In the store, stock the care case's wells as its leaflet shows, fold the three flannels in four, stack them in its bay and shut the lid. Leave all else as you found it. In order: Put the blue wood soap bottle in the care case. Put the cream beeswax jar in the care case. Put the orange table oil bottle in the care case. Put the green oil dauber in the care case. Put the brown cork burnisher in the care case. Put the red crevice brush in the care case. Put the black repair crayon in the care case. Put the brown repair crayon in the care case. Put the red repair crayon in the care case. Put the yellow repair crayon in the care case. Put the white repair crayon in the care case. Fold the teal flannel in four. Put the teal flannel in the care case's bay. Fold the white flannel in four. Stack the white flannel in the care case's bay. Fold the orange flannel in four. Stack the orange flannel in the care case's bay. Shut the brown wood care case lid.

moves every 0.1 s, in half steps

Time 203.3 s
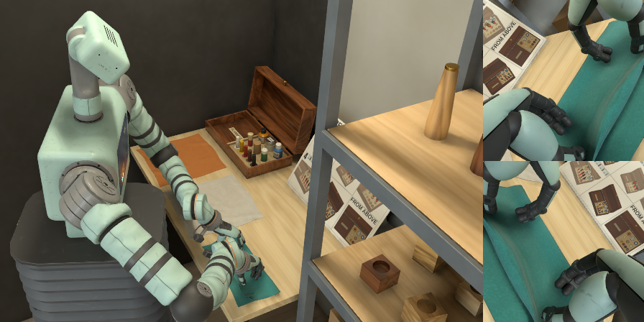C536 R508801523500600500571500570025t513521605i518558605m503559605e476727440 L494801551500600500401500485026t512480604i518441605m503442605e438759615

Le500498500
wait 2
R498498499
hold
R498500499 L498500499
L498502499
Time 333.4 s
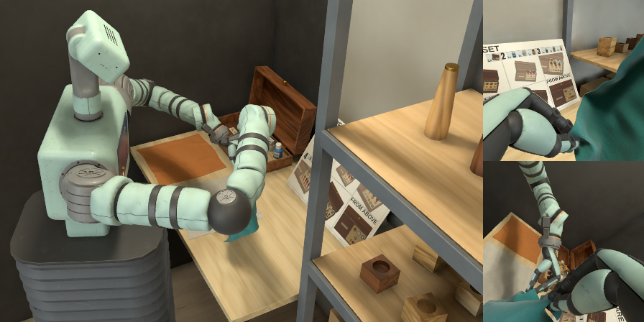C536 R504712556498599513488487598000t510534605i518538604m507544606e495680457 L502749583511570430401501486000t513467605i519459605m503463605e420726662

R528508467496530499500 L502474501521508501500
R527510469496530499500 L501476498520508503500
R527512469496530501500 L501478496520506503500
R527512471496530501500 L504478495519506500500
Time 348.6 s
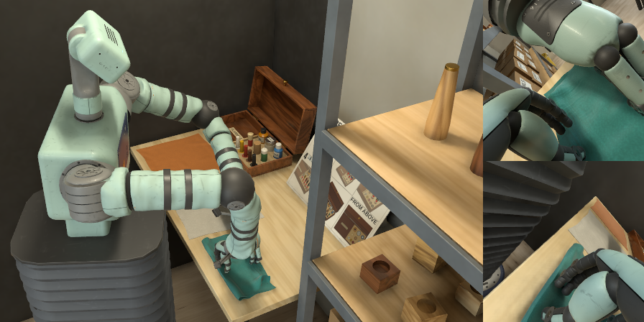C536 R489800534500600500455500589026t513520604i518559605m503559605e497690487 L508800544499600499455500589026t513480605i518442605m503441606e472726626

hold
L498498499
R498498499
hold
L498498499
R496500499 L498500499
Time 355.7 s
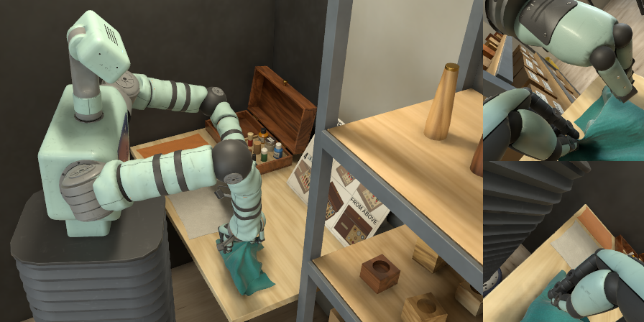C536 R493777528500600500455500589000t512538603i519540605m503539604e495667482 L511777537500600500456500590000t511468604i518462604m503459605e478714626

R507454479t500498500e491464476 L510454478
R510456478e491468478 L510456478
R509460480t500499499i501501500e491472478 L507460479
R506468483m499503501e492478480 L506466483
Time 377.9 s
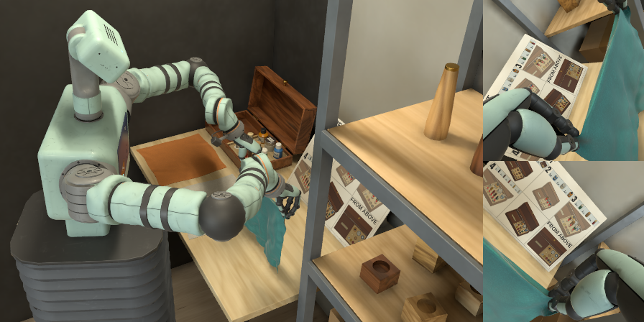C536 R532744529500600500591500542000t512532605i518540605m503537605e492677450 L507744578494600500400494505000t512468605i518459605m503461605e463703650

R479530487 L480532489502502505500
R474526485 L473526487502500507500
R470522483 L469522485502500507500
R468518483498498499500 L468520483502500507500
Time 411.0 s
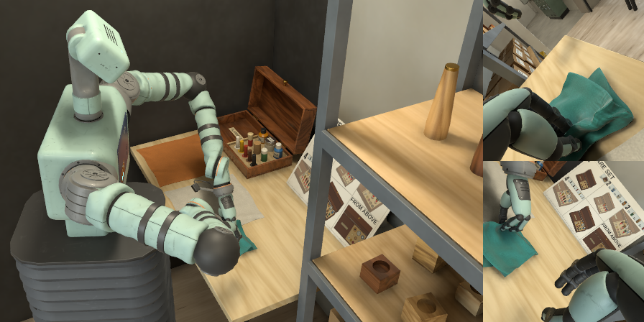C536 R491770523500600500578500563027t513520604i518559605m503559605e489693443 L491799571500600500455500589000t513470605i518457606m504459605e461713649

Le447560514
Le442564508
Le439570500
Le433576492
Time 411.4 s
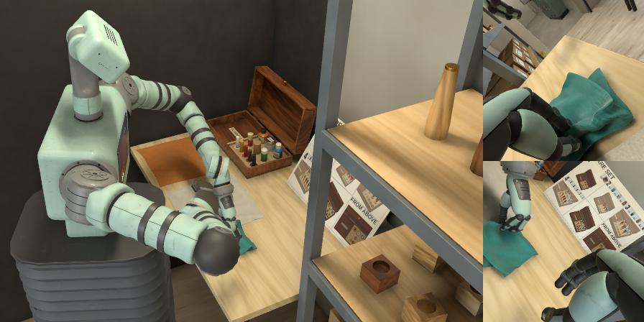C536 R491770523500600500578500563027t513520604i518559605m503559605e489693443 L491799571500600500455500589000t513470605i518457606m504459605e448727651

Le431578481
Le429580467
Le430580457
Le453554465
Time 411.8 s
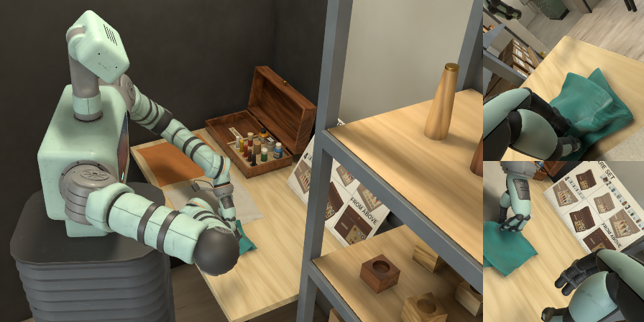C536 R491770523500600500578500563027t513520604i518559605m503559605e489693443 L491799571499600500455500589000t513470605i518457606m504459605e433744645

hold
hold
hold
hold
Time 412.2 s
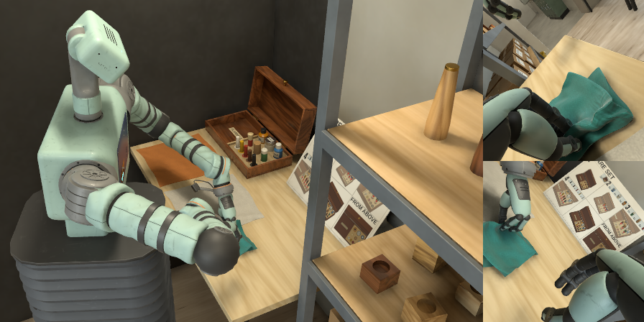C536 R491770523500600500578500563027t513520604i518559605m503559605e489693443 L491799571500600500455500589000t513470605i518457606m504459605e430747643

L503478497500496500500
L508458496500490500500
L513444494500484500500
L517434493500482500500t503472487e515496499
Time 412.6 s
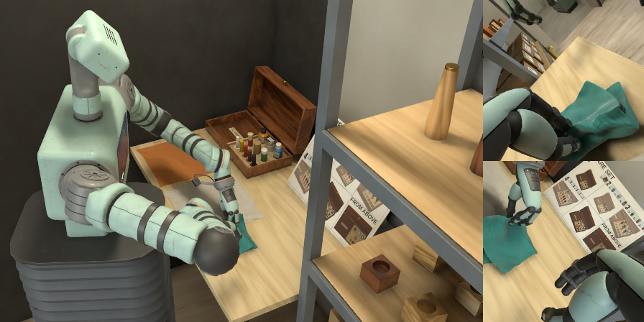C536 R491770523500600500578500563027t513520604i518559605m503559605e489693443 L493790570500600500447500585000t513470605i518457606m504459605e432745643

L518434502500476500500
L520438511500470500500
L519448519501466498500
L517458525501466498500
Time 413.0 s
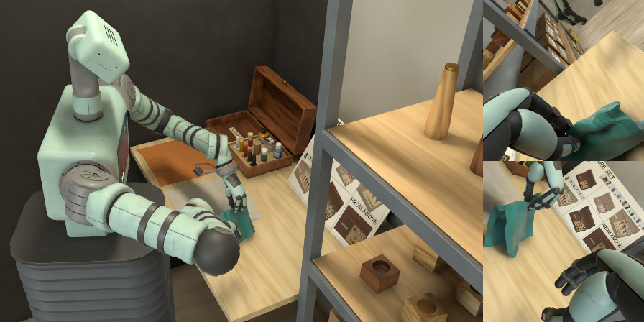C536 R491770523500600500578500563027t513520604i518559605m503559605e489693443 L498777573500600500429500570000t513470605i518458606m504459605e434744644

L514466528500466500500
L513472530500466500500
L515474530500468500500
L513474530500468500500
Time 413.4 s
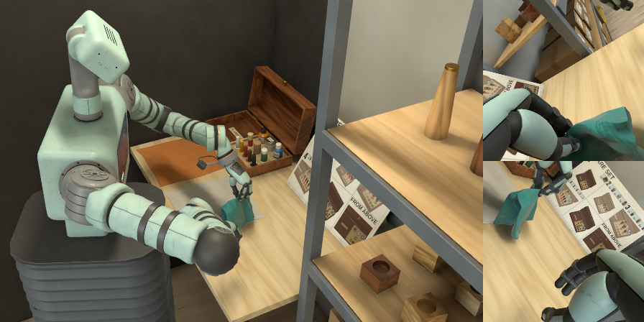C536 R491770523500600500578500563027t513520604i518559605m503559605e489693443 L502771580500600500414500550000t513470605i518458606m504459605e433743646

L512474532500466500500
L512474532501466498500
L512476532501468498500
L512476534500468500500
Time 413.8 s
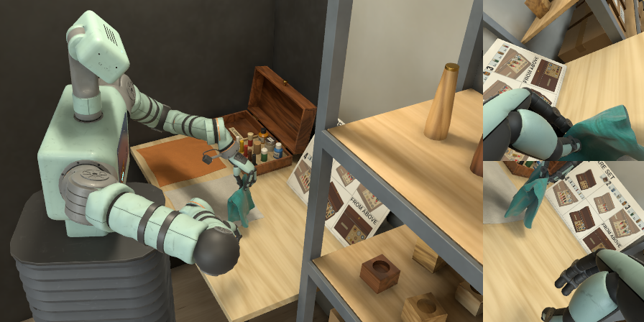C536 R491770523500600500578500563027t513520604i518559605m503559605e489693443 L505767587500600499404501527000t513470605i518458606m504459605e433742646

L511476537502466501500
L508476545503466499500e496500501
L501478553501468498500
L496482562501468498500
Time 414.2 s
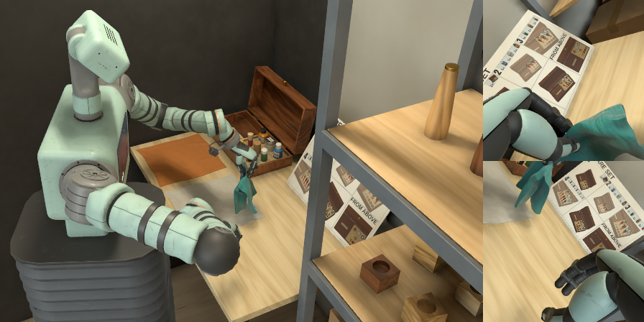C536 R491770523500600500578500563027t513520604i518559605m503559605e489693443 L506762598501600500400501502000t513470605i518458606m504459605e432741647

L489486570501470496500
L485488575501472496500
L482490576503474497500
L482490576503474497500
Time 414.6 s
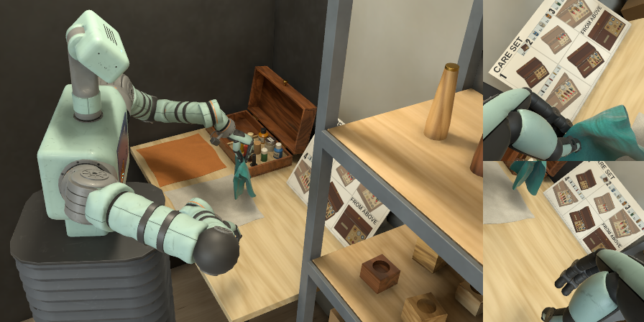C536 R491770523500600500578500563027t513520604i518559605m503559605e489693443 L503760615503600501402504481000t513470605i518458606m504459605e423738653

L484490577501474496500
L483490575501476496500
L483490575503474497500
L482490576503474497500
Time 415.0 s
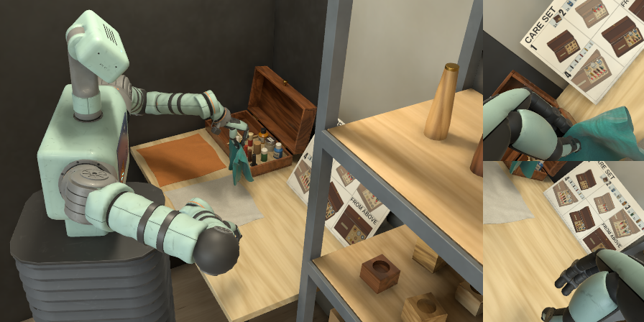C536 R491770523500600500578500563027t513520604i518559605m503559605e489693443 L500758632506600503408506462000t513470605i518458606m504459605e413734658

L481490576503476497500
L479492573501478496500
L475494574502482494500
L469494572504486495500
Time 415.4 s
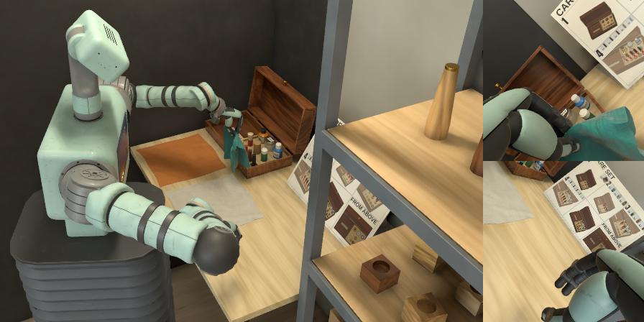C536 R491770523500600500578500563027t513520604i518559605m503559605e489693443 L495757649509600505415510449000t513470605i518458606m504459605e404730660

L463494570506490496500
L460496567504494495500
L458496566504496495500
L458496566505496498500
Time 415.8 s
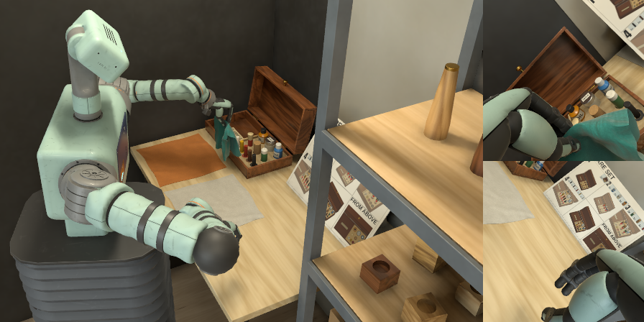C536 R491770523500600500578500563027t513520604i518559605m503559605e489693443 L487757665512599507418514445000t513470605i518458606m504459605e390726660

L458498566503496497500
L458498566504496495500
L458498566506496496500
L459496564504496495500
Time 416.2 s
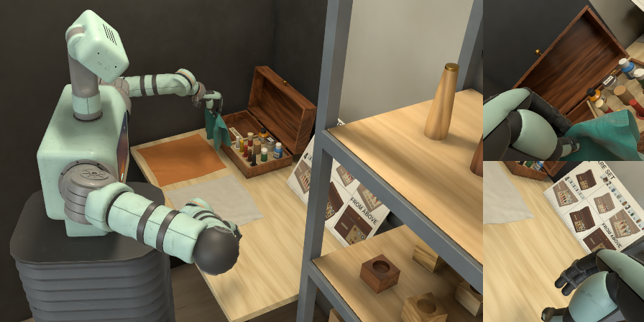C536 R491770523500600500578500563027t513520604i518559605m503559605e489693443 L478757680515598510419518443000t513470605i518458606m504459605e380723658

L463496559504496495500
L468498550503496497500
L476498538503496499500
L482496528503498499500
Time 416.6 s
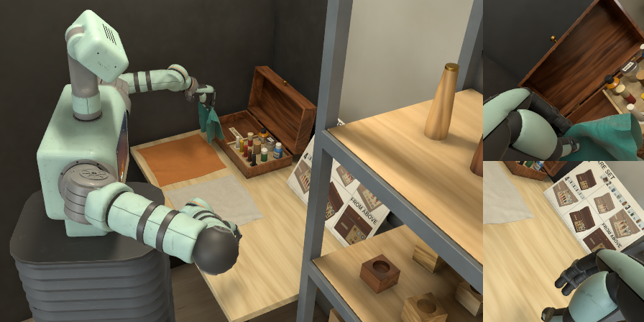C536 R491770523500600500578500563027t513520604i518559605m503559605e489693443 L472757691516598512421520442000t513470605i518458606m504459605e375721656

L489496513
L495494502
hold
hold
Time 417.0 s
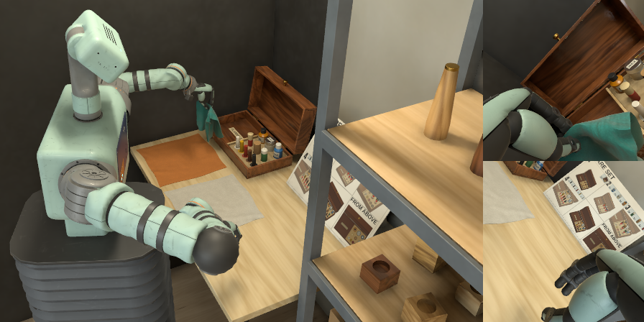C536 R491770523500600500578500563027t513520604i518559605m503559605e489693443 L471757692517598512421521442000t513470605i518458606m504459605e374720656

hold
hold
hold
L498496495
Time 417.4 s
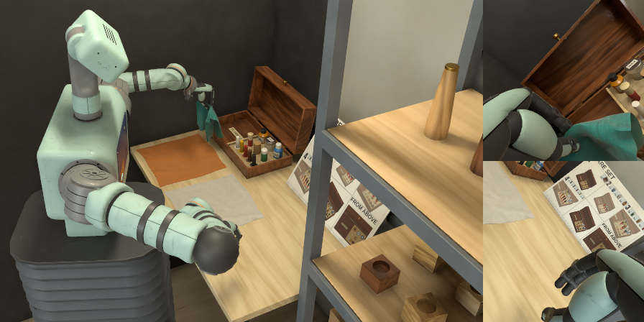C536 R491770523500600500578500563027t513520604i518559605m503559605e489693443 L472757692517598512421521442000t513470605i518458606m504459605e374720656

hold
hold
hold
hold
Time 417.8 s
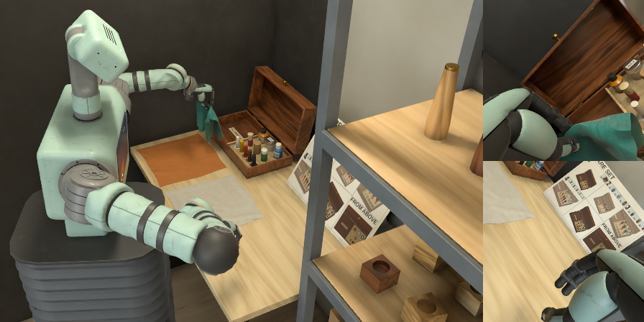C536 R491770523500600500578500563027t513520604i518559605m503559605e489693443 L471757692517598512421521442000t513470605i518458606m504459605e374720656

hold
L499494497
hold
hold
hold
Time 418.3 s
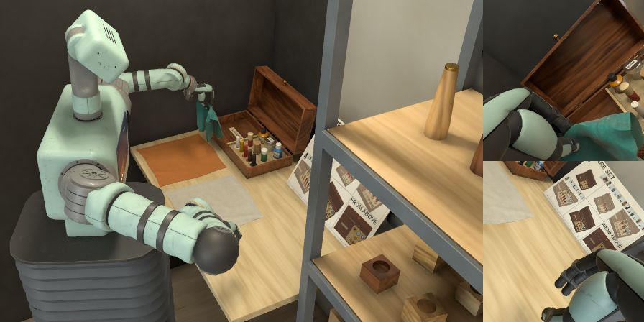C536 R491770523500600500578500563027t513520604i518559605m503559605e489693443 L472757692517598512421521442000t513470605i518458606m504459605e374720656

L506498506501500498500
L516498514503500497500
L523498520504498495500
L528500522504498493500
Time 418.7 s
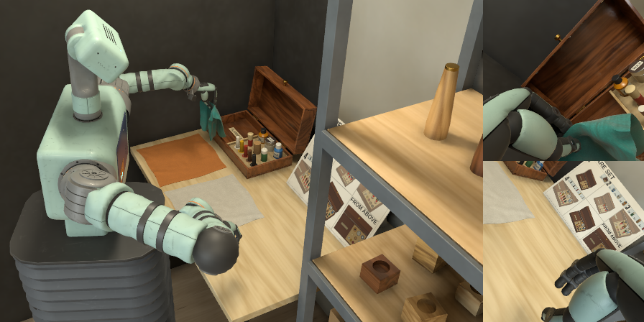C536 R491770523500600500578500563027t513520604i518559605m503559605e489693443 L475758695519597514422523442000t513470605i518458606m504459605e377721657

L530500525504500493500
L531498527504500493500
L533500528506500494500
L533500528506500494500
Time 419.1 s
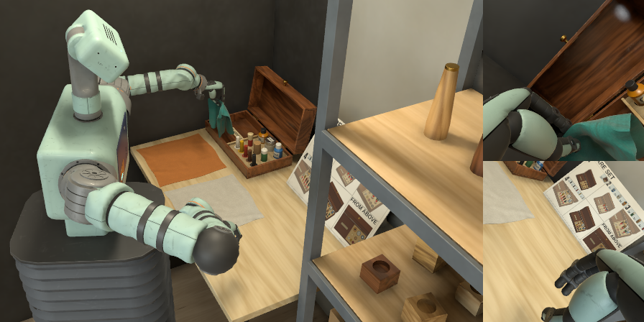C536 R491770523500600500578500563027t513520604i518559605m503559605e489693443 L483758702523596517423529443000t513470605i518458606m504459605e384724659

L533500528504500493500
L533500528504500493500
L533500526506500494500
L533502526506500494500
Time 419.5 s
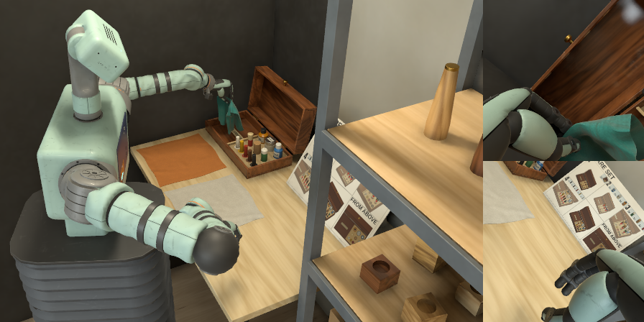C536 R491770523500600500578500563027t513520604i518559605m503559605e489693443 L491760709528594520425534444000t513470605i518458606m504459605e392726660

L535502527505500491500
L536502525505498491500
L534504524506498494500
L535506522506500494500
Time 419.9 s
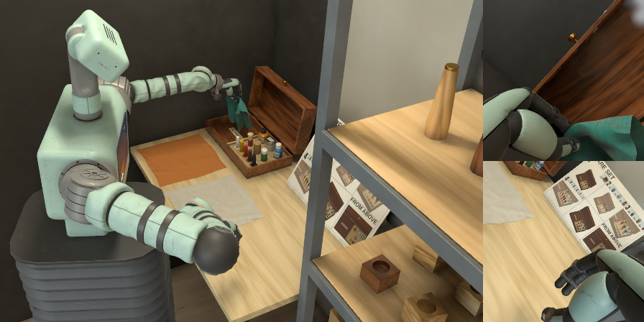C536 R491770523500600500578500563027t513520604i518559605m503559605e489693443 L499761715532592524427540445000t513470605i518458606m504459605e401728660

L535506520507500492500
L535506522507500492500
L537508523505500491500
L537508523505500491500
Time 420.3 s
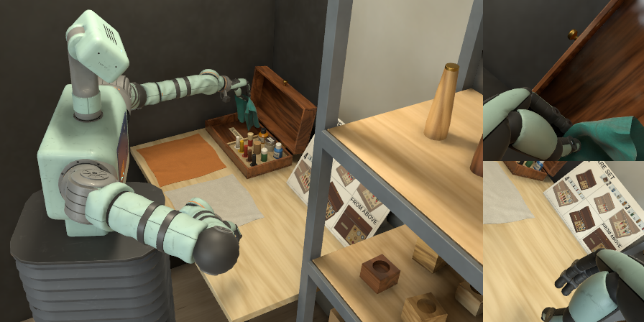C536 R491770523500600500578500563027t513520604i518559605m503559605e489693443 L508764721538588528429547447000t513470605i518458606m504459605e411730660

L535508520507500492500
L531510519506500494500
L518522510504500495500
L502532501503500497500
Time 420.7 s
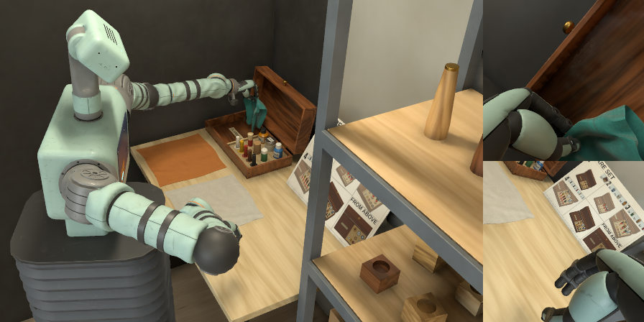C536 R491770523500600500578500563027t513520604i518559605m503559605e489693443 L515768725542585531432552449000t513470605i518458606m504459605e420730659

L485534493
L475530487
L466526482501502498500
L462520481
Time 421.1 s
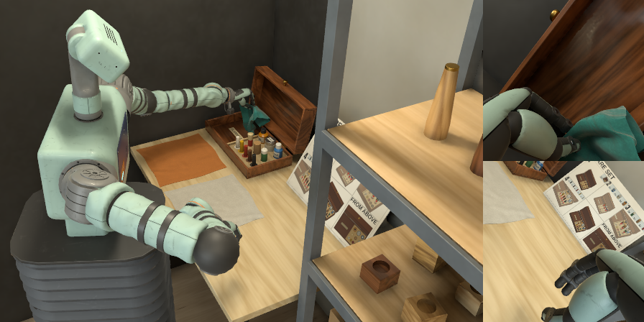C536 R491770523500600500578500563027t513520604i518559605m503559605e489693443 L510775723543585531432553450000t513470605i518458606m504459605e417734657

L465516480500504500500
L470512483
L475508485
L482506490500502500500
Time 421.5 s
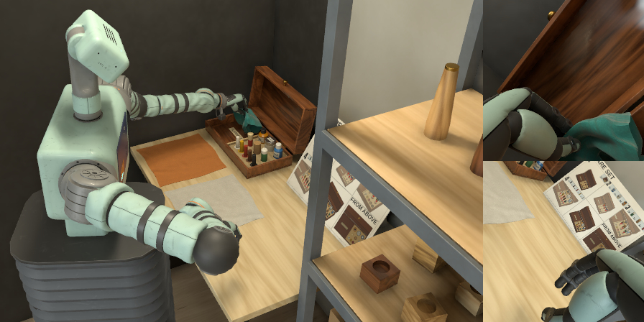C536 R491770523500600500578500563027t513520604i518559605m503559605e489693443 L504779719544585531431553451000t513470605i518458606m504459605e409737655

L489500494
hold
hold
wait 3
L493498496
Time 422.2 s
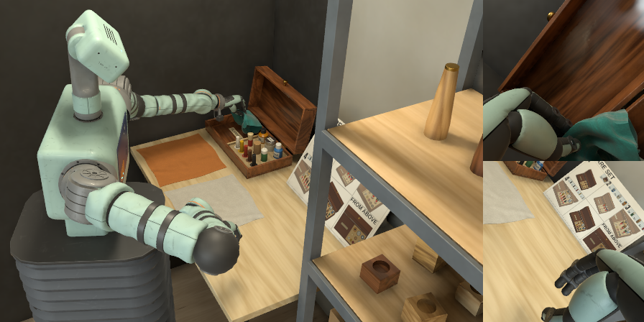C536 R491770523500600500578500563027t513520604i518559605m503559605e489693443 L503780719544585530430553452000t513470605i518458606m504459605e408737655

L486502491
L479504488
L475506487500502500500
L475506485
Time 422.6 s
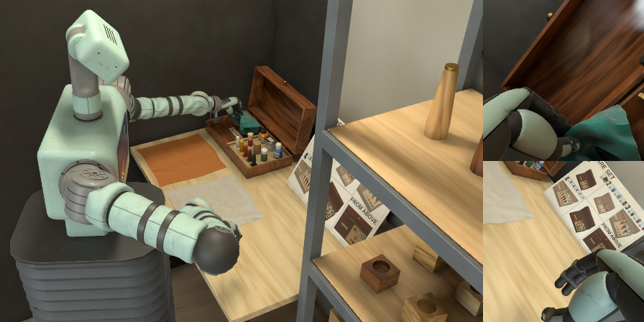C536 R491770523500600500578500563027t513520604i518559605m503559605e489693443 L499781717544585530430553452000t513470605i518458606m504459605e404738654

L474506485
L474508485500502500500
L473508487
L473508487500502500500
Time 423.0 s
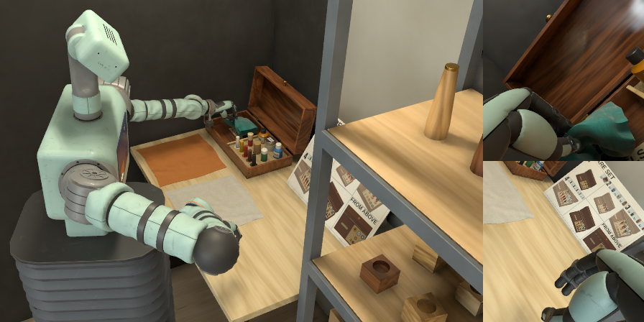C536 R491770523500600500578500563027t513520604i518559605m503559605e489693443 L493784714544585529429553453000t513470605i518458606m504459605e398739652

L474510485
L477508486
L480508489500502500500
L484504490
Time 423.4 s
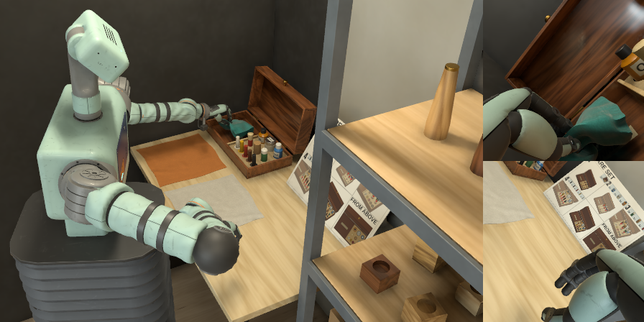C536 R491770523500600500578500563027t513520604i518559605m503559605e489693443 L488787712544585529429553454000t513470605i518458606m504459605e394740651

L487502494
L493500496
hold
hold
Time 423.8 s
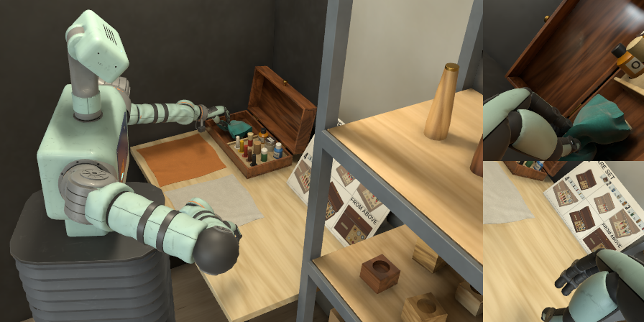C536 R491770523500600500578500563027t513520604i518559605m503559605e489693443 L487787711544585529429553454000t513470605i518458606m504459605e392740650

L498502499499500502500
L500506500
L502508501499500504500
L500508500
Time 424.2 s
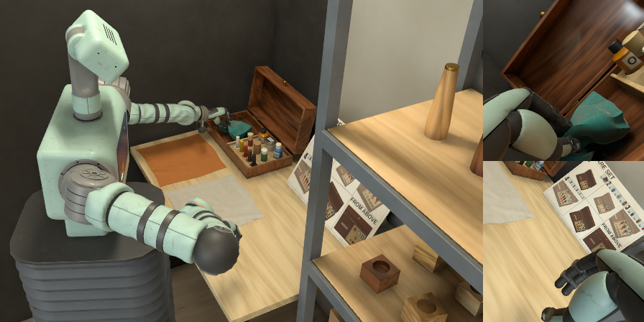C536 R491770523500600500578500563027t513520604i518559605m503559605e489693443 L487790711542586528428551453000t513470605i518458606m504459605e394740651

L498504499499500502500
L499498497
hold
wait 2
Lt502481492i498510495m500501498
